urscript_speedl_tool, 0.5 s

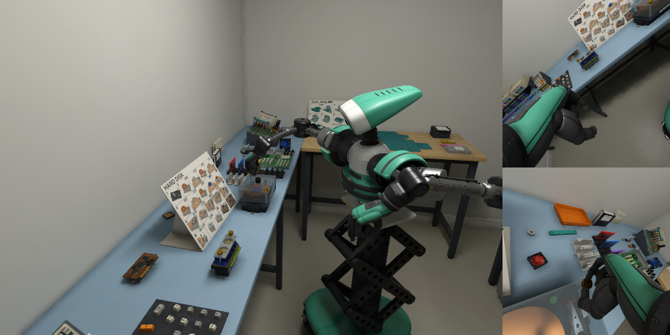R -16 655 1549, -1 100 -2, -49 1 87, 7, tips 17 31 106, 18 62 108, 6 45 62, -10 42 56, -22 42 51. L 308 538 785, 1 100 1, 97 0 -25, 21, tips 15 -22 125, 15 -72 126, 7 -43 74, -10 -40 66, -21 -39 60. Base. Camera 762, -1 37 93, 100 2 0

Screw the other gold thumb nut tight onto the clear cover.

speedl(in_tool([0.001, -0.004, 0.001, -0.01, 0.00, 1.82]), a=5) # right
rq_move(255) # right
set_thumb([0.000, 0.000, 0.000]) # right
set_index([0.000, 0.000, 0.000]) # right
set_middle([0.000, 0.000, 0.000]) # right
set_ring([0.000, 0.000, 0.000]) # right
set_little([0.000, 0.000, 0.000]) # right
speedl(in_tool([0.000, 0.000, 0.000, 0.00, 0.00, 0.00]), a=5) # left
rq_move(200) # left
set_thumb([0.000, 0.000, 0.000]) # left
set_index([0.000, 0.000, 0.000]) # left
set_middle([0.000, 0.000, 0.000]) # left
set_ring([0.000, 0.000, 0.000]) # left
set_little([0.000, 0.000, 0.000]) # left
set_base([0.000, 0.000, 0.000])
